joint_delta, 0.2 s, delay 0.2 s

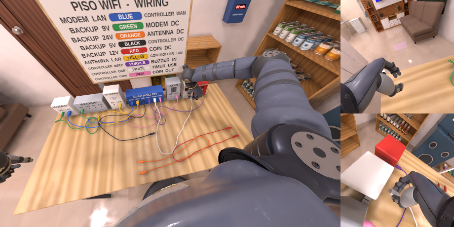R joints 88 53 -115 89 -111 80 -31, 540 -397 56, 16 18 -97, -23 -95 -22, 10, tips 15 34 124, 23 59 125, 6 59 125, -10 43 56, -22 42 51. L joints 91 81 -106 131 -139 94 -36, 444 419 175, 35 -4 -93, -11 -99 0, 22, tips 14 -28 124, 23 -65 125, 7 -66 125, -10 -40 66, -22 -39 59. Torso joints 720. Base. Head -26 54. Camera 116 -32 621, 52 -25 -81, -44 -90 0

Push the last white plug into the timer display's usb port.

R488480522413555473410490t504527489i498485494m500488494r500500500l501499501 Lt500500500i500500500m500500500r500500500l500500499 B500500500
